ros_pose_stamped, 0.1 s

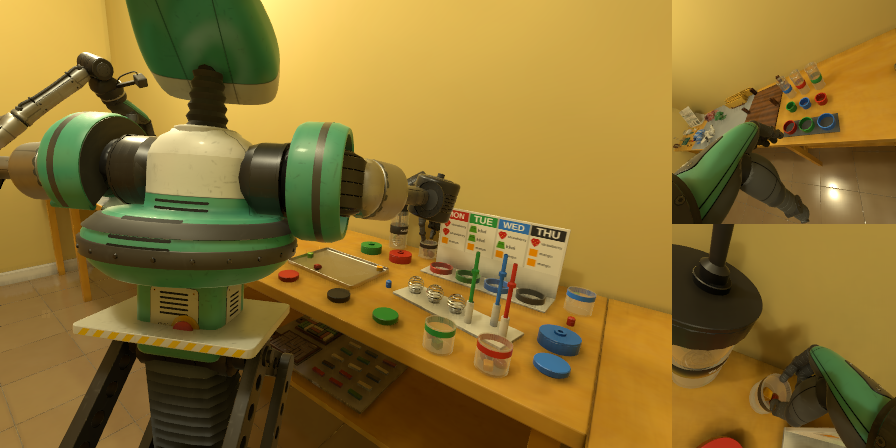R 685 -460 77, 0 0 -100, 70 -71 0, 16, tips 15 25 125, 16 67 126, 7 45 64, -10 43 57, -22 41 52. L 379 382 340, 0 0 -100, -100 0 0, 96, tips 15 12 123, 21 -106 124, 4 -106 125, -13 -107 122, -28 -104 102. Base. Camera -507 -305 408, 96 14 -25, 15 -99 5
right_pose: {position: {x: 0.6850, y: -0.4597, z: 0.0770}, orientation: {x: 0.925, y: 0.380, z: -0.001, w: 0.002}}
right_gripper: {position: 0.0163}
right_thumb: {thumb_x: 0.0151, thumb_y: 0.0245, thumb_z: 0.1246}
right_index: {index_x: 0.0157, index_y: 0.0671, index_z: 0.1257}
right_middle: {middle_x: 0.0066, middle_y: 0.0446, middle_z: 0.0640}
right_ring: {ring_x: -0.0105, ring_y: 0.0426, ring_z: 0.0567}
right_little: {little_x: -0.0224, little_y: 0.0415, little_z: 0.0517}
left_pose: {position: {x: 0.3787, y: 0.3815, z: 0.3401}, orientation: {x: 0.707, y: -0.707, z: 0.000, w: 0.000}}
left_gripper: {position: 0.0960}
left_thumb: {thumb_x: 0.0150, thumb_y: 0.0120, thumb_z: 0.1231}
left_index: {index_x: 0.0211, index_y: -0.1057, index_z: 0.1242}
left_middle: {middle_x: 0.0040, middle_y: -0.1062, middle_z: 0.1253}
left_ring: {ring_x: -0.0125, ring_y: -0.1069, ring_z: 0.1215}
left_little: {little_x: -0.0281, little_y: -0.1044, little_z: 0.1022}
base: {forward: 0.0000, left: 0.0000, turn_left: 0.000}

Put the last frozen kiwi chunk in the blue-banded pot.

right_pose: {position: {x: 0.6726, y: -0.4238, z: 0.0852}, orientation: {x: 0.914, y: 0.406, z: -0.001, w: 0.002}}
right_gripper: {position: 0.0202}
right_thumb: {thumb_x: 0.0151, thumb_y: 0.0217, thumb_z: 0.1246}
right_index: {index_x: 0.0153, index_y: 0.0708, index_z: 0.1256}
right_middle: {middle_x: 0.0066, middle_y: 0.0430, middle_z: 0.0718}
right_ring: {ring_x: -0.0100, ring_y: 0.0406, ring_z: 0.0609}
right_little: {little_x: -0.0218, little_y: 0.0404, little_z: 0.0553}
left_pose: {position: {x: 0.3783, y: 0.3817, z: 0.3401}, orientation: {x: 0.707, y: -0.707, z: 0.000, w: 0.000}}
base: {forward: 0.0000, left: 0.0001, turn_left: 0.000}
